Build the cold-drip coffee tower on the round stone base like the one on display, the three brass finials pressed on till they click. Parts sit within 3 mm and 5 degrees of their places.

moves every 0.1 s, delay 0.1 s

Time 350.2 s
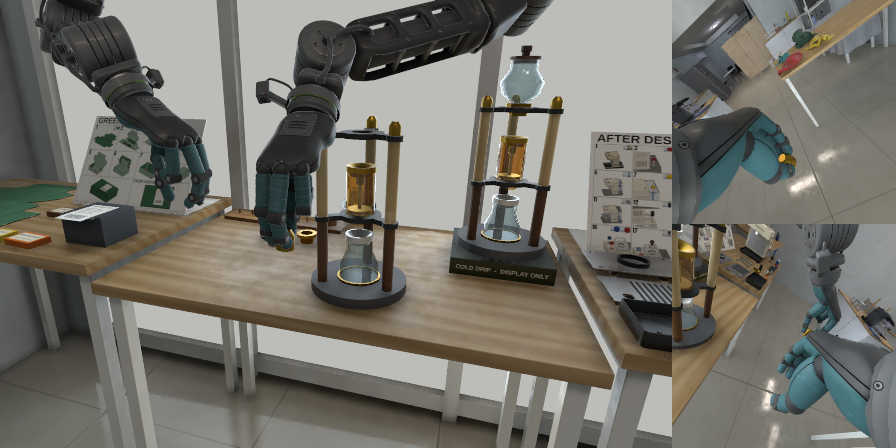C518 R451540394500600500588500453034t515523624i523571626m506571626r490540566e376479475 L490541362499600494527506596014t515468625i524440625m507438626r490457555e576467427

L490496498t502481494i499507498m499513494
hold
L500500500500500500500
hold
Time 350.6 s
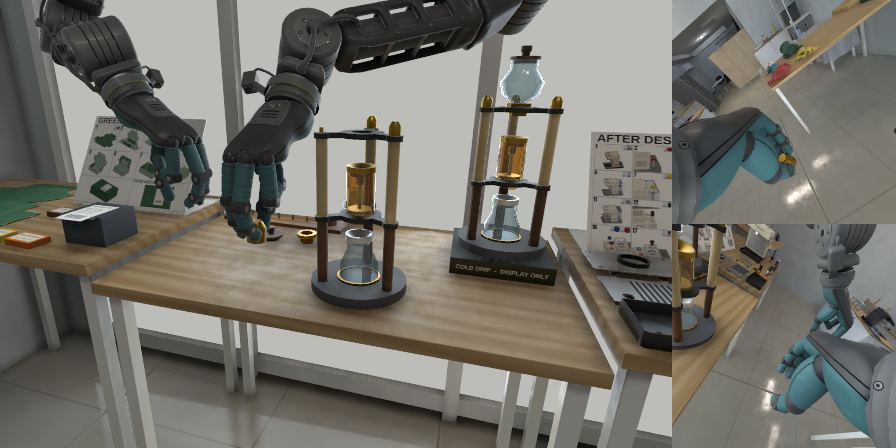C518 R451540394500600500588500453034t515523624i523571626m506571626r490540566e376479475 L485539360498600494535506594014t515468625i524440625m507439626r490457555e573467424

hold
B499497505
B498491513
B496484523
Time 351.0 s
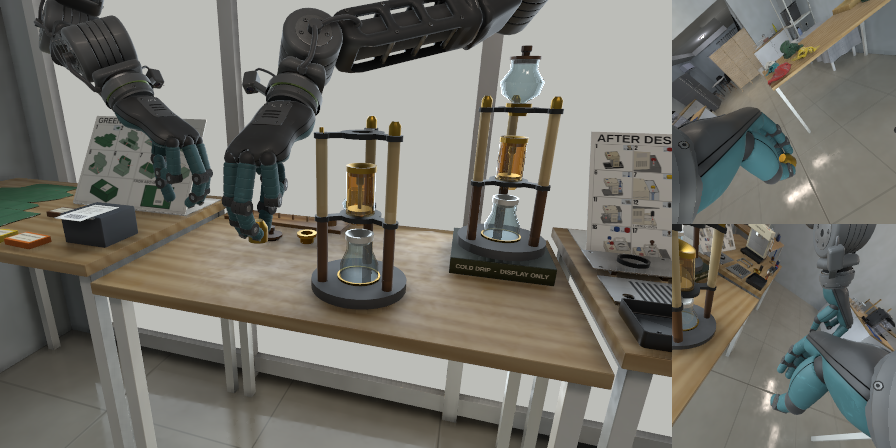C518 R451540394500600500589500454034t515523624i523571626m506571626r490540566e376479474 L485539361498600494534506594014t516468625i524440625m507439626r490457555e573467425

B494477532
B491470541
B488464549
B485459557
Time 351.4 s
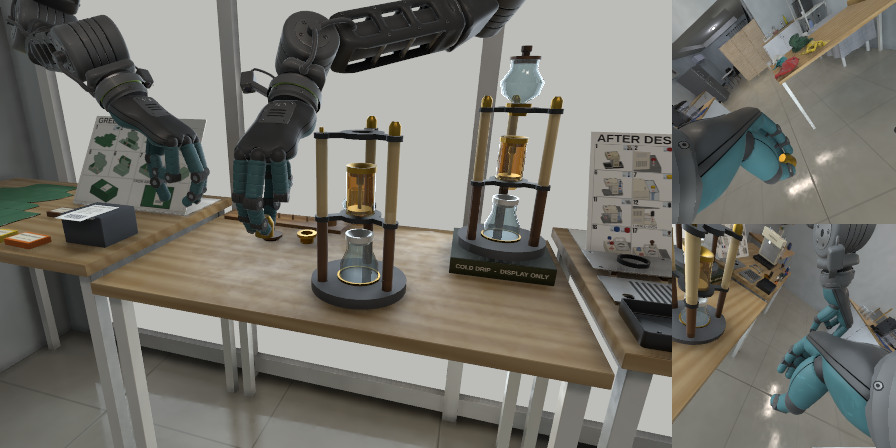C518 R449540396500600500593500464034t515523624i523571626m506571626r490540566e367479468 L486539366499600494524506597014t516468625i524440625m507439626r490457555e568467437

B482454563
B477450569
B472447574
B468445577
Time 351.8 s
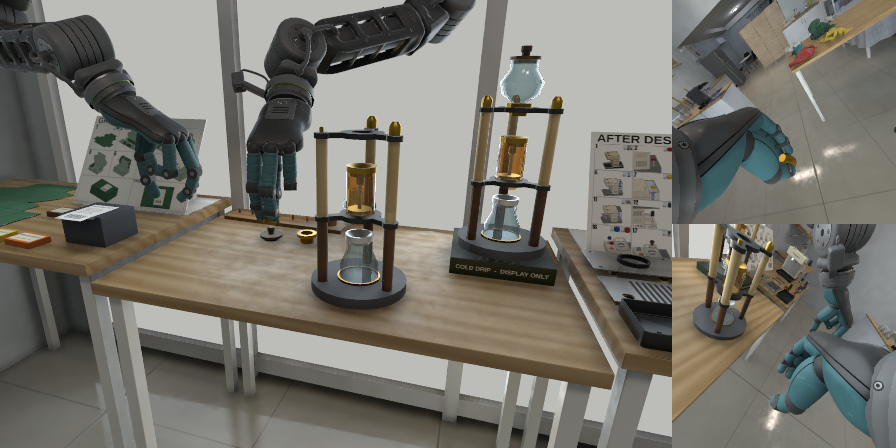C518 R444540401500600500598500482034t515523624i523571626m506571626r490540566e350479457 L486539379500600494505506600014t516468625i524440625m507439626r490457555e554467463

B464445580
B459446582
B455449582
B453452581
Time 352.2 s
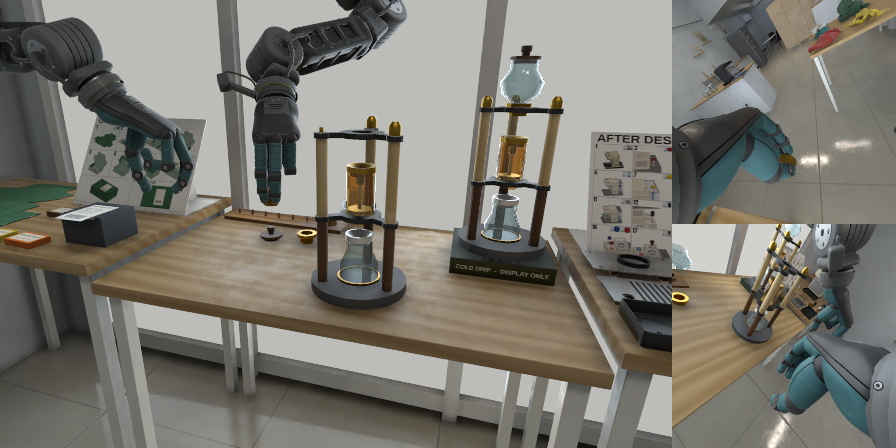C518 R436540413500600500600500506034t515523624i523571626m506571626r490540566e332479444 L483539402501600494481506598014t516468625i524440625m507439626r490457555e529467498

B452455579
B452460577
B452467573
B454472567
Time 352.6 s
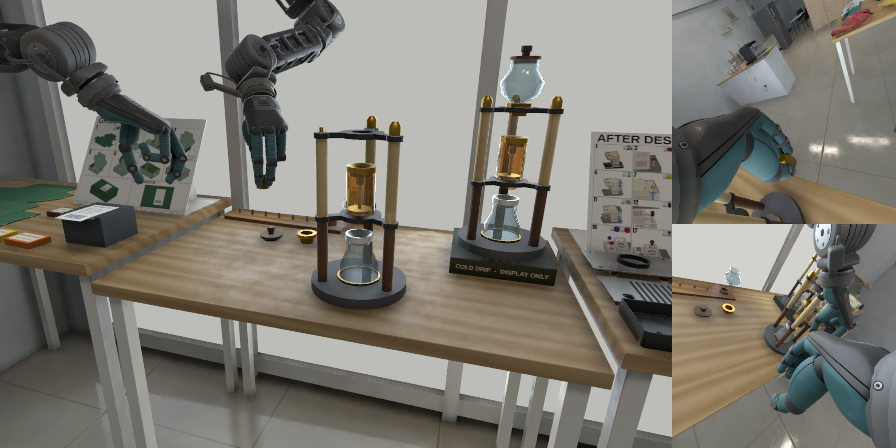C518 R427540429500600500596500529034t515523624i523571626m506571626r490540566e319479434 L475539429502600495458506591014t516468625i524440625m507439626r490457555e497467533

B458476561
B463481554
B468486547
B473490539
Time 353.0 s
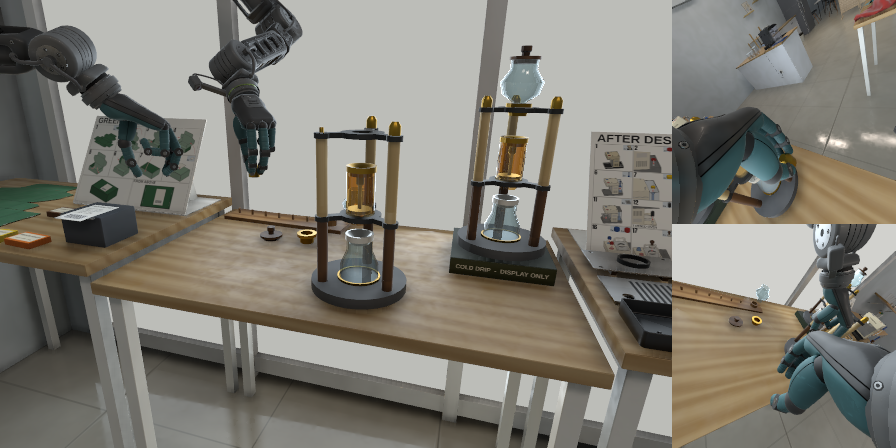C518 R420540444500600500589500546034t515523624i523571626m506571626r490540566e312479428 L467539452503600495443506582014t516468625i524440625m507439626r490457555e468467559

B479493530
B486495520
B493498510
hold
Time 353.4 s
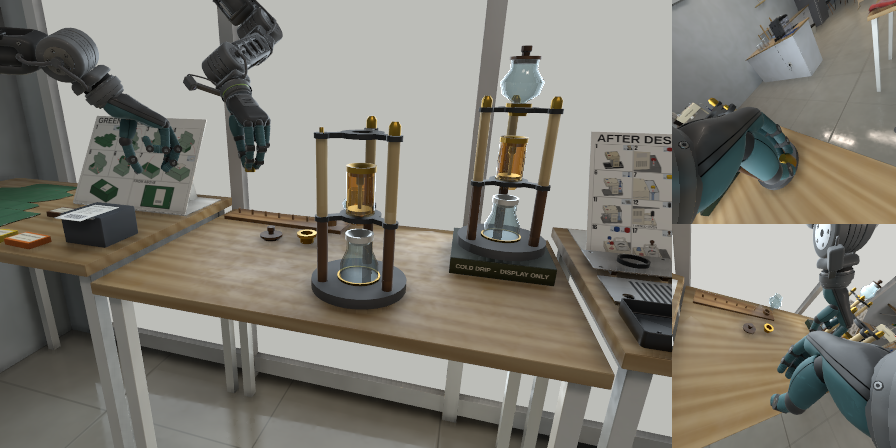C518 R417540451500600500585500553034t515523624i523571626m506571626r490540566e310479426 L463539463504600495437506577014t516468625i524440625m507439626r490457555e453467571

Lt501482494m498514493
hold
hold
hold
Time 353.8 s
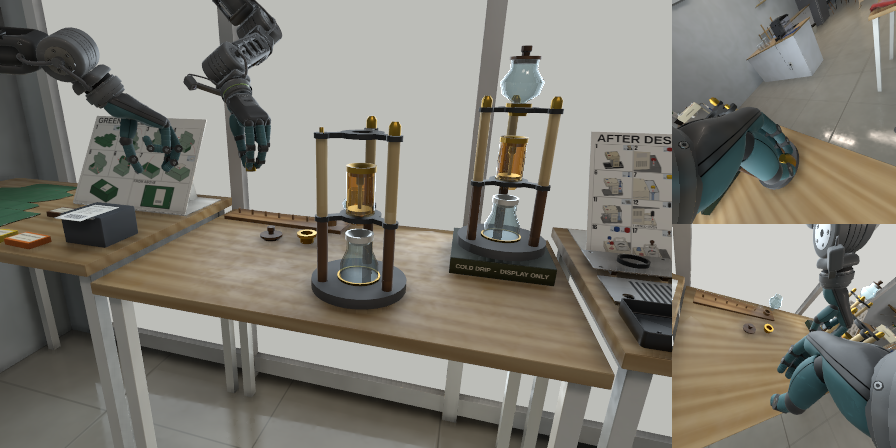C518 R417540451500600500585500553034t515523624i523571626m506571626r490540566e310479426 L463539463504600495437506577013t516468625i524440625m505440625r490457555e453467571

hold
L505494497500497500500
L511488494500494500500
L519478490500490500500
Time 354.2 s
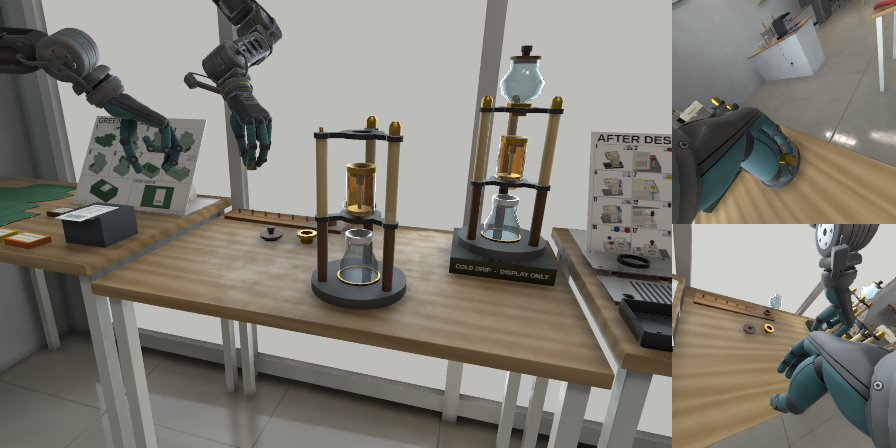C518 R417540451500600500585500553034t515523624i523571626m506571626r490540566e310479426 L465538462504600496434506575013t516468625i524440625m505440625r490457555e453467571

L524471487500486500500t499482495m500512495
L531462484500482500500
L536458483500478500500e509496472
L541458482500477500500
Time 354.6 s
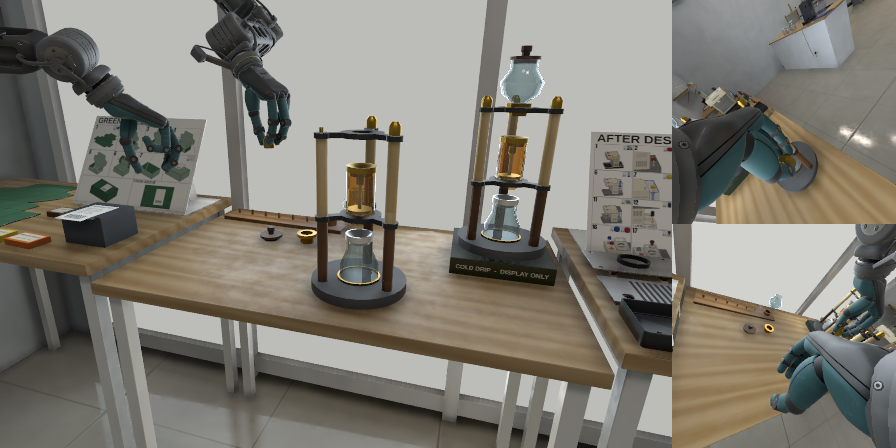C518 R417540451500600500585500553034t515523624i523571626m506571626r490540566e310479426 L476524456505600496419506558013t515469625i524441625m505440625r490457555e454467565

L543462482501478500500
L541474482501483500500
L538487482500489499500
L530499487500495499500
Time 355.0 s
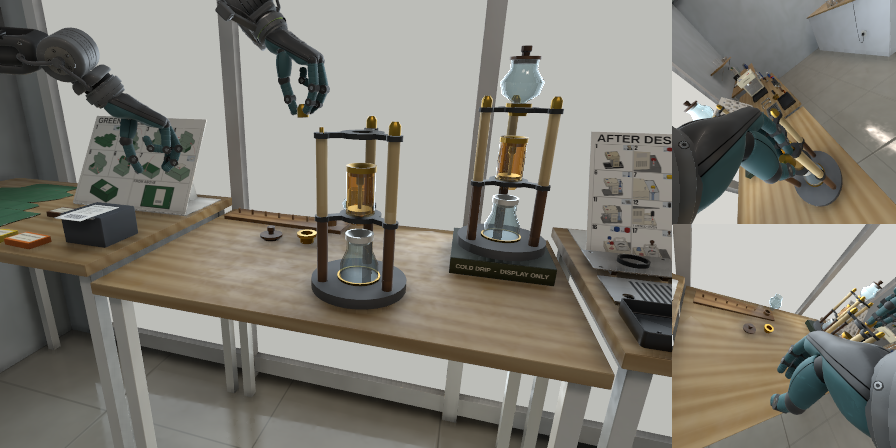C518 R417540451500600500585500553034t515523624i523571626m506571626r490540566e310478426 L494511448505600498406505533013t515469625i524441625m505440625r490457555e458464550

L519504491t500481493
L509504496
hold
hold
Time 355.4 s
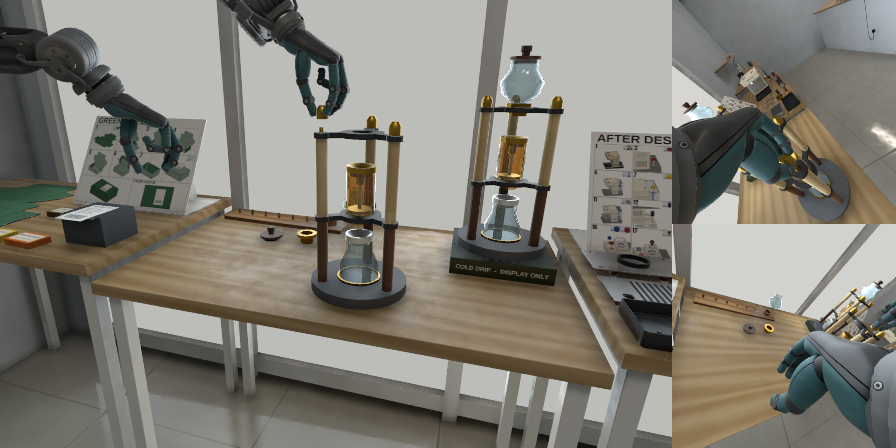C518 R417540451500600500585500553034t515523624i523571626m506571626r490540566e310478426 L501512445505600498405506530013t515468625i524441625m505440625r490457555e458462544

hold
L499503499501500501500
L499506498502500502500e502497495
L499507498
L500506500
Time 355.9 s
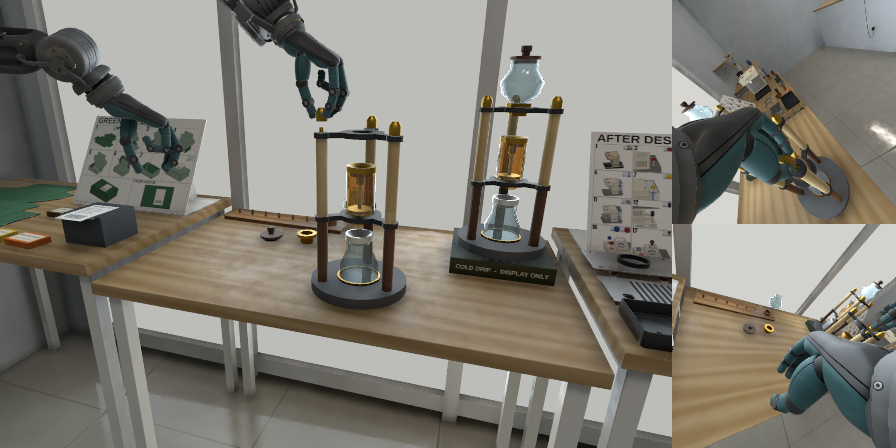C518 R417540451500600500585500553034t515523624i523571626m506571626r490540566e310479426 L500513445504600500405504531013t515469625i524441625m505440625r490457555e459462543

hold
L500501500
hold
hold
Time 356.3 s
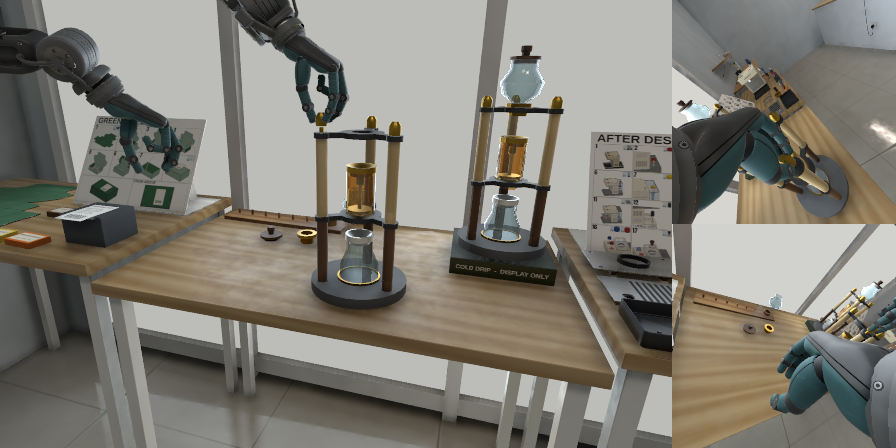C518 R417540451500600500585500553034t515523624i523571626m506571626r490540566e310479426 L501515445504600500405504531013t515469625i524441625m505440625r490457555e459462542

L500500500501500501500
L500501499502500501500
L500502499
L500504500501500500500
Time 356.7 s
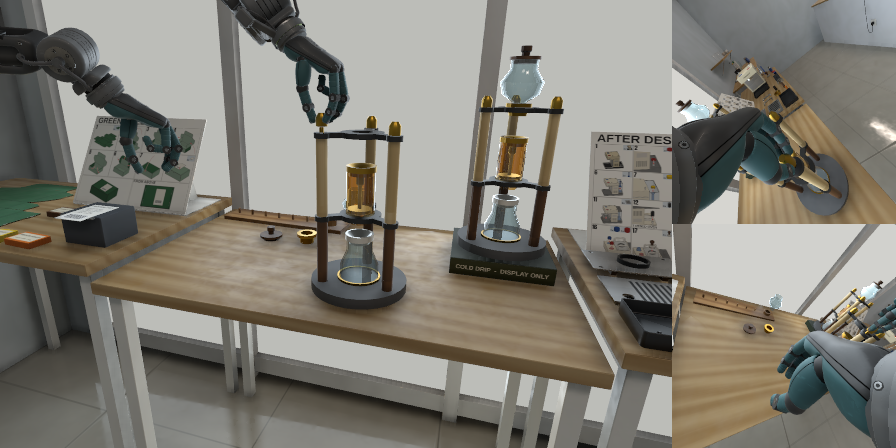C518 R417540451500600500585500553034t515523624i523571626m506571626r490540566e310479426 L501515444503600502405502531013t515469625i524441625m505440625r490457555e459462542

L500505500
L500504500
hold
hold
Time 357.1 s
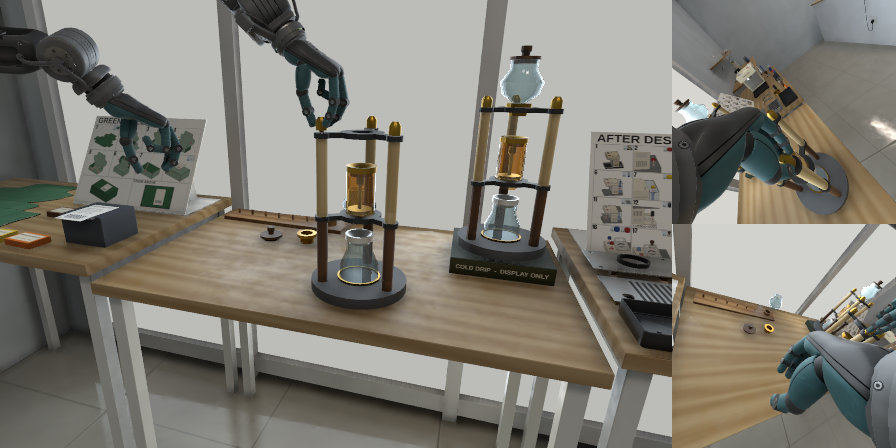C518 R417540451500600500585500553034t515523624i523571626m506571626r490540566e310479426 L500517444503600502405502531013t515469625i524441625m505440625r490457555e458462541

hold
hold
L500501500499500500500
L500503500498500500500t500486496i499505498m500509496
Lt500495499i500502500m500503499
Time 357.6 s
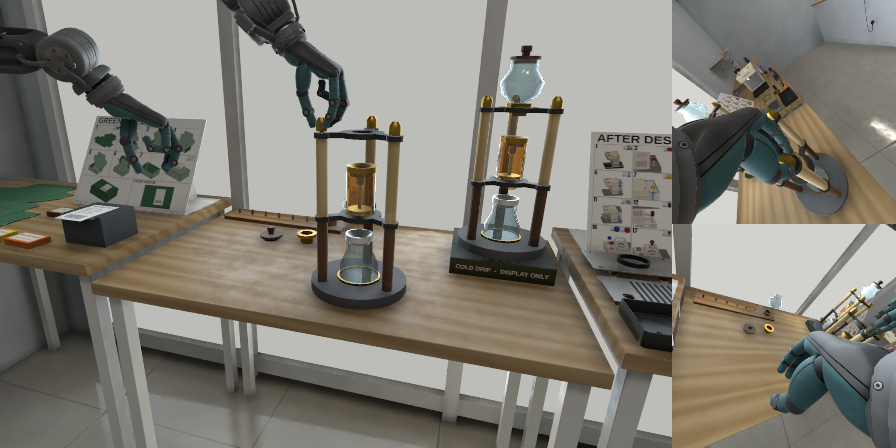C518 R417540451500600500585500553034t515523624i523571626m506571626r490540566e310479426 L501517445503600501405502531013t515469625i524441625m505440625r490457555e458462541

Lt500501500i500499500m500499500
Lt500503500i500497500m500497500
Lt500504500i500495500m500495500
Lt500509499i500489500m500490500r500502505
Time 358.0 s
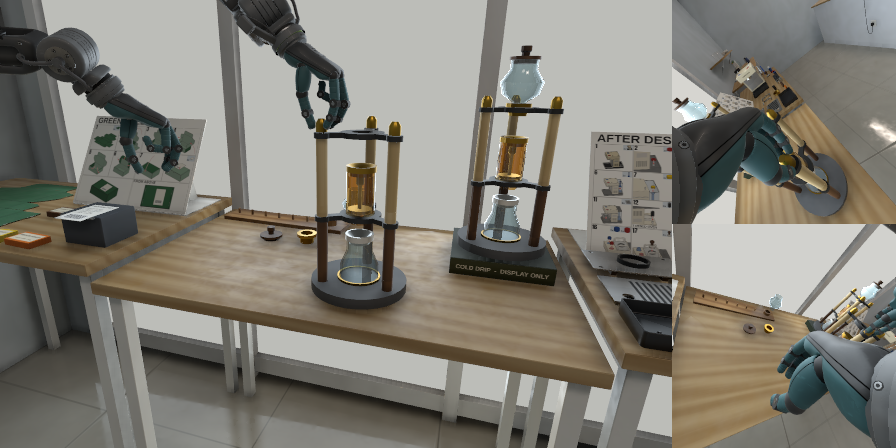C518 R417540451500600500585500553034t515523624i523571626m506571626r490540566e310479426 L501517445503600501405503531019t514471625i524439625m505437625r490457555e458463542

Lt500507499i500491500m501492500r500503506
Lt501503500m501496500r500502508
hold
Lr500500504
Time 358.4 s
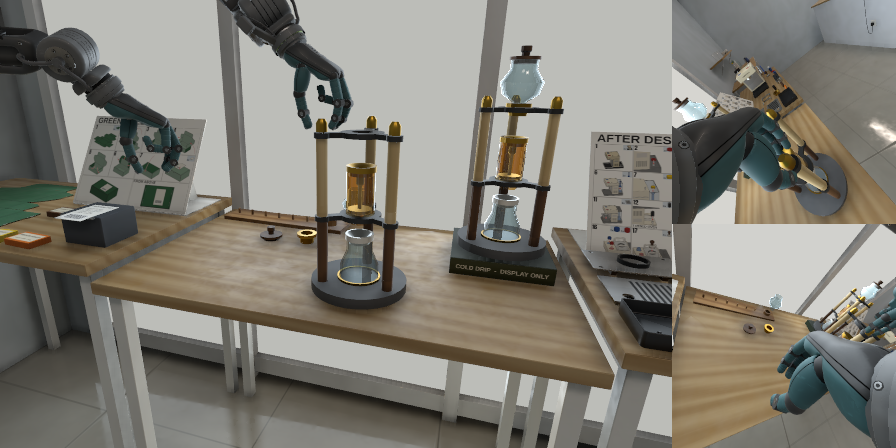C518 R417540451500600500585500553034t515523624i523571626m506571626r490540566e310479426 L501517445503600501405503531034t515478624i524429625m506429626r490460563e458463542

L500498500
L502492499
L505486499
L510485498
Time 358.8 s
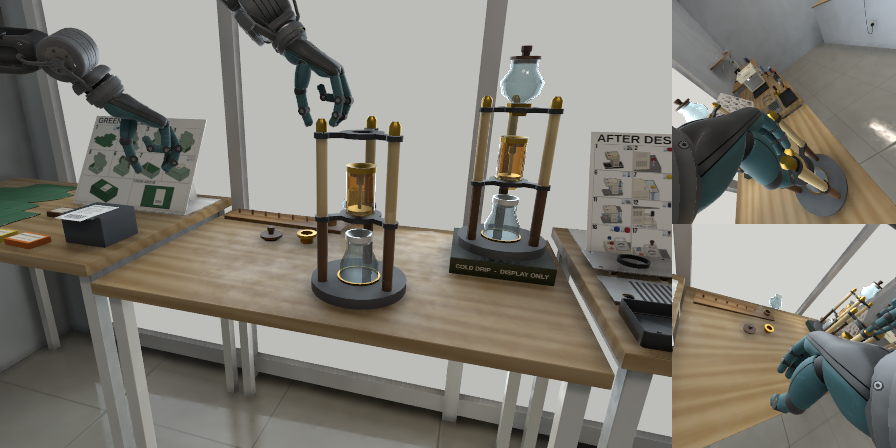C518 R417540451500600500585500553034t515523624i523571626m506571626r490540566e310479426 L501515444503600500405503531034t515477625i524429625m506429626r490460566e458462542

L513490497
L512496497
L508499497
L504500499
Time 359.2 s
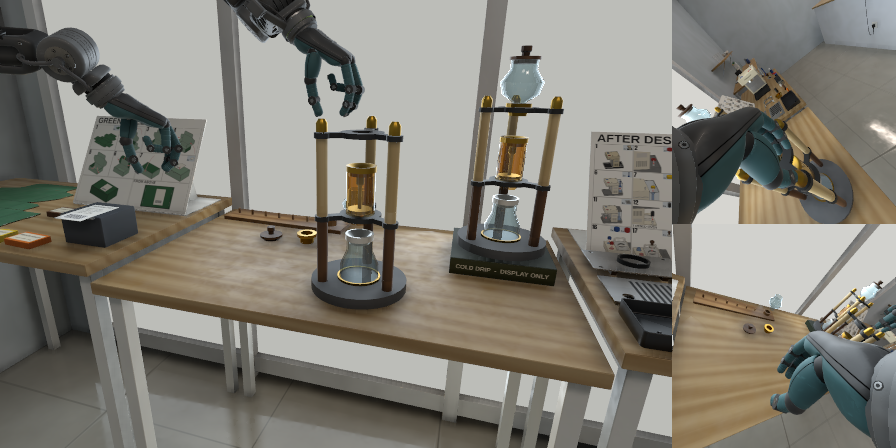C518 R417540451500600500585500553034t515523624i523571626m506571626r490540566e310479426 L506512443503600501405503531033t515477625i524429625m506429626r490460566e460460540

hold
hold
L501503502
L501506502
L501507503
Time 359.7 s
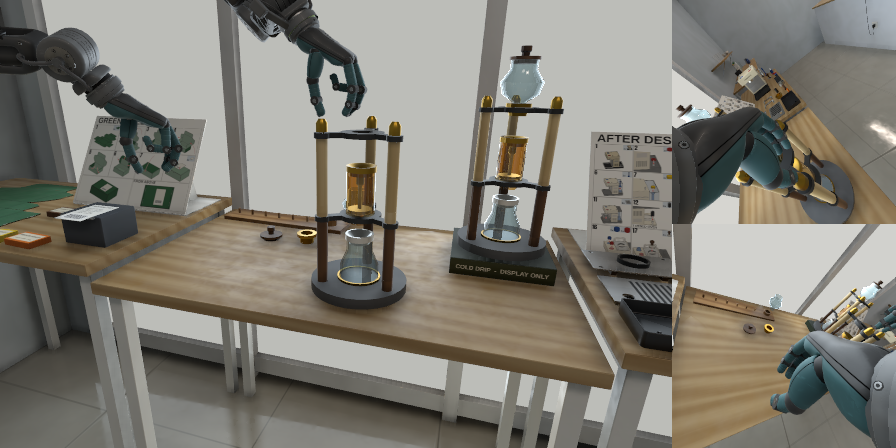C518 R417540451500600500585500553034t515523624i523571626m506571626r490540566e310479426 L507512443503600501405503531033t515477625i524429625m506429626r490460566e460460540

L499509503
L498512504
L498515504t499500500
L498517505501500500500t499501500
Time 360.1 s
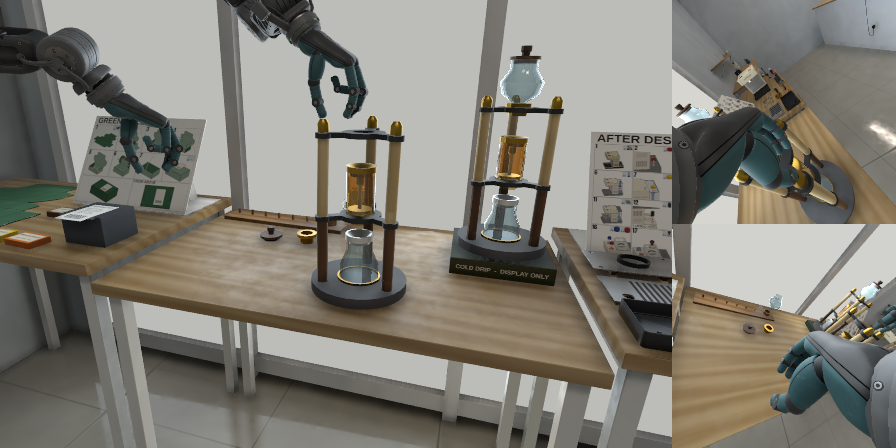C518 R417540451500600500585500553034t515523624i523571626m506571626r490540566e310478426 L507512443503600500405503531033t516477624i524429625m506429626r490460566e460460540

L497519506
hold
Lt499502501
L497514505
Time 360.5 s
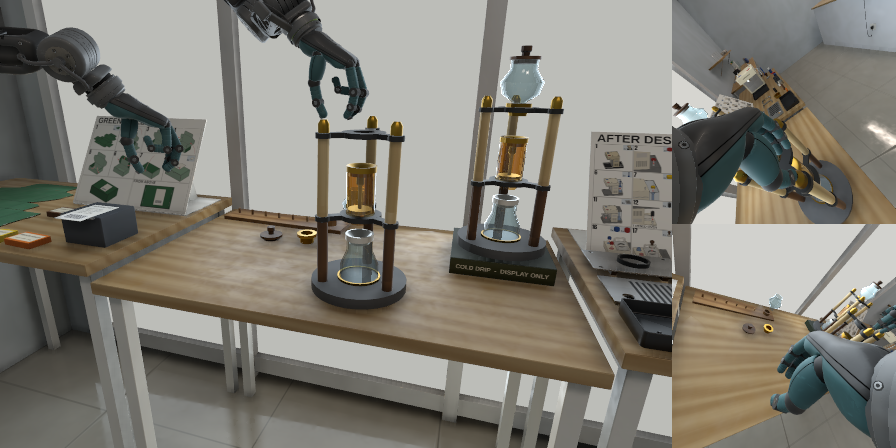C518 R418540450500600500585500553034t515523624i523571626m506571626r490540566e310478426 L507513443502600499405502531032t515476623i524429625m506429626r490460566e460460540

L498509504
L498505503t499503501
L499501501
L499498501
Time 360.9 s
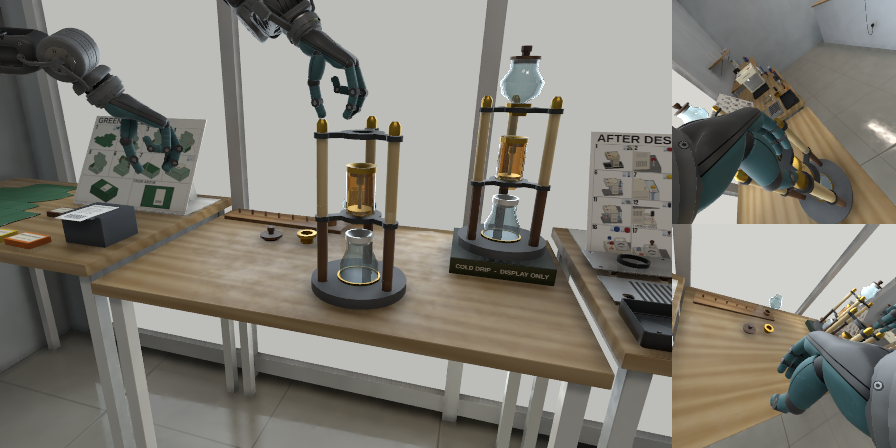C518 R417540451500600500585500553034t515523624i523571626m506571626r490540566e310479426 L507513443501600500405501531034t515478624i524429625m506429626r490460566e460460540

L500496500t499501501
L500496500t500499500
hold
L500500500
